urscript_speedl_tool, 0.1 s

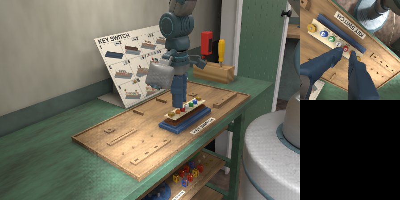R 70 353 772, 0 100 0, -39 0 -92, 21. Camera 442, -2 40 92, 100 6 0

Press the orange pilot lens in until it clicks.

speedl(in_tool([0.007, 0.002, 0.021, 0.00, 0.00, 0.00]), a=5)
rq_move(196)
